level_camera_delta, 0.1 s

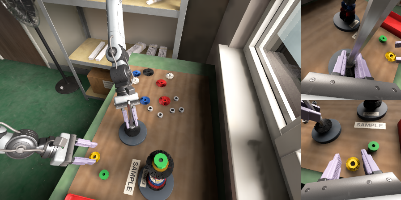R -206 556 198, 76 65 10, 13 0 -99, 53. L -64 526 307, 23 64 -73, -95 0 -30, 25. Base. Camera 615, 2 77 64, 100 -2 0

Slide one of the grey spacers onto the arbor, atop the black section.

R500500500 L500521500500500500514 B500500500
